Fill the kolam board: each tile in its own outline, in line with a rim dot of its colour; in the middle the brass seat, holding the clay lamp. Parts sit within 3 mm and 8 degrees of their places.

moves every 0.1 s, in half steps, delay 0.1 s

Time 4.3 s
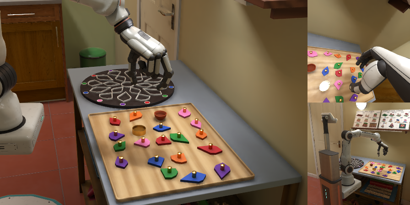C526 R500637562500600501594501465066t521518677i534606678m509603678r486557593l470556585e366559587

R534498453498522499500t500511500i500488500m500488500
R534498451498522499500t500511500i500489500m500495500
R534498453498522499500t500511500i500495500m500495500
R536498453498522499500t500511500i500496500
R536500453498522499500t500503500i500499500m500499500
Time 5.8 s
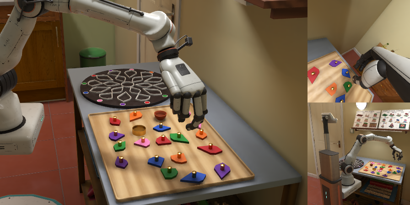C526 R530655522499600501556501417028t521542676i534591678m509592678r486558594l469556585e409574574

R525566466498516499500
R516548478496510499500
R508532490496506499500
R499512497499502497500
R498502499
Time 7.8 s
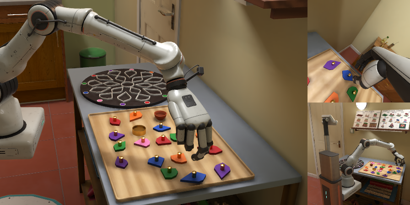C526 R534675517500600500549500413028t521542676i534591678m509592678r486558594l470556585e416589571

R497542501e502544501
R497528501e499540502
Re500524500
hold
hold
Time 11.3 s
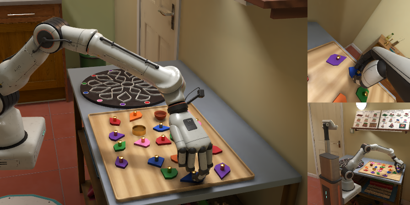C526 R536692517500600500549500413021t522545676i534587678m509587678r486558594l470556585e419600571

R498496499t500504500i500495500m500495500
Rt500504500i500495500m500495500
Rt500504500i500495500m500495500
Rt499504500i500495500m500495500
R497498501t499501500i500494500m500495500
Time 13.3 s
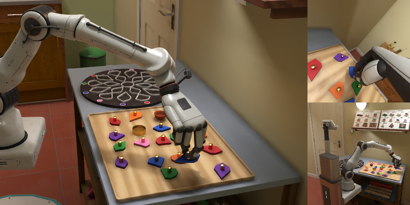C526 R528679530500600499570500428005t522552676i533576678m509579678r486560582l469559574e402586577

R442498598502444501500r500501498
R439500601502442501500i500498499
R439498600504444501500
R439498600504442501500
R443498595504444501500
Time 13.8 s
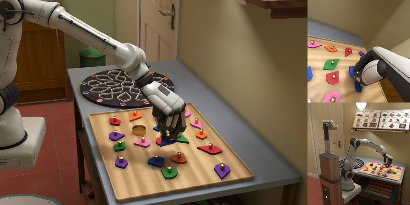C526 R512678557500600498597500474004t522552676i533576677m509579678r486561580l469560573e382578583

R442500598504444501500
R441498600504444501500
R441498600506442502500
R441498600506442502500
R441498600506442502500
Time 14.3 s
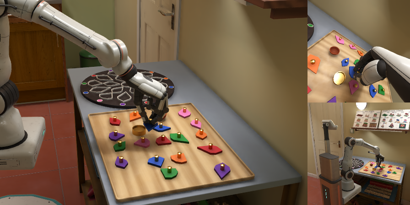C526 R496678584500600498596500527004t522552676i534576677m509579678r486561580l469560573e370576586

R439498601504440501500
R441498600504442501500
R441500600505442504500
R441500602505442504500
R441498600503442503500
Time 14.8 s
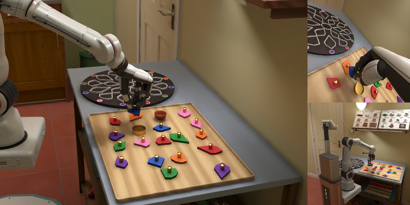C526 R479678614501600499564501577004t522552676i534576677m509579678r486561580l469560573e365575588

R439498601503442503500
R441500602503442503500
R441500600503442503500
R441498600505442504500
R439498601503442503500
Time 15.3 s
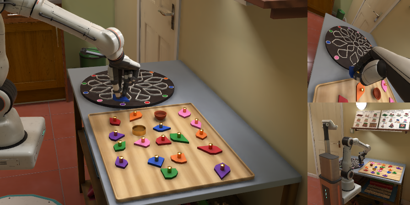C526 R463678641501600499515501599004t522552676i534576677m509579678r486561580l469560573e368576590

R441500600503442503500
R441500600503442503500
R439500600503444503500
R439502600503444503500t499507498i500499500m500495498l501500499
R444508593503446503500
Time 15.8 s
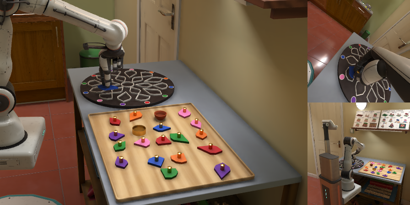C526 R448678665501600499467501594004t522552676i534576677m509579678r486561580l469560573e378577597

R455516573503458503500
R466520554503470503500
R482518526503484503500
R495514509
hold
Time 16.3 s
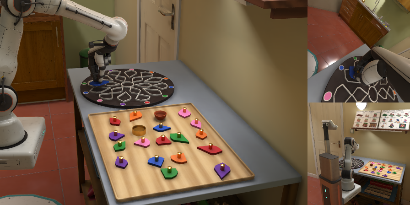C526 R440683680500600500440500580004t522552676i534576678m509579678r486561580l469560572e384580604

R499500497t498504499i500499500l500500501
Rr500500501l501499502
Rr500499502
Rt499505498m500496498r500499502l501499502
hold
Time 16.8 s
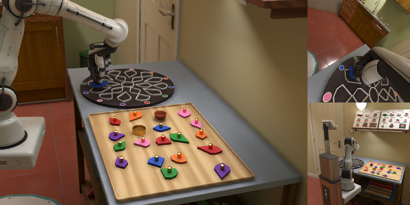C526 R440683680499600500440499580004t521552677i534576678m509579678r486560581l469559574e384580604

hold
R499498496
hold
hold
hold
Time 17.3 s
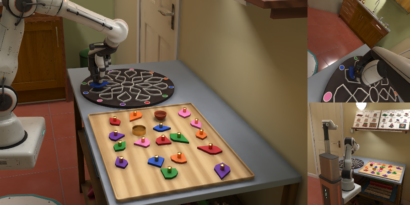C526 R440683680499600500440499580004t521552676i534576678m509579678r486560582l469558574e384580604

R501500498500496500500
R501502496501492498500
R500504494501490498500
R501504492500490500500
R501508492498490499500
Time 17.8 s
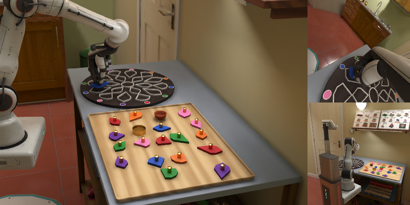C526 R440684679500600501436500577004t521552676i534576678m509579678r486560582l469558574e386581605

R499512496
R499516497500498500500
R499518497
R501516498
R499510497
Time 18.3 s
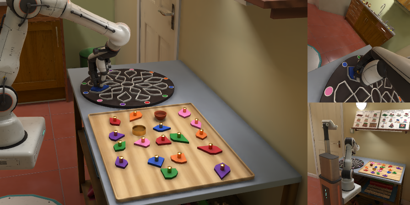C526 R440689679500600500433500574004t521552676i534576678m509579678r486560582l469558574e388582606

R499504497
hold
Rt500506499
Rm500495498
Rt500505499m500496499
Rt500501500m500499500
Rt500499500i500501500m500501500
Rt500498500i500502500
Rt500498499i500503500m500502499
Rt500497500i500503500m500503500
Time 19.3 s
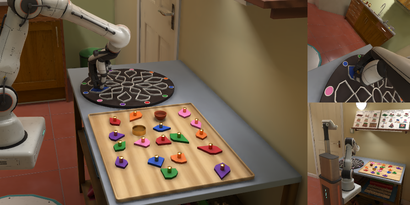C526 R440690679500600500433500574007t522550676i534577678m509581678r486560582l469558574e388582606

Rt500493500i500507500m500507500r500499502l500499502
Rt499486500i500517501m500512500r500497504l500500504
Rt499484500i500515500r500496505l500500505
Rt500493500i500511500r500497505l500500504
Rt500501500i500506500r500500503
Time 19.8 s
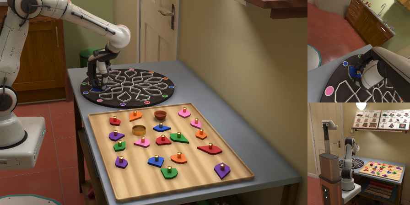C526 R440690679500600500433500574037t521536676i534594678m509593678r486556588l469558580e388582606

Ri500502500r500500503l500500502
Rr500500503l500500502
R499490497i500498500r500500503
R499480497l501499501
R499468497r500501502l501499501
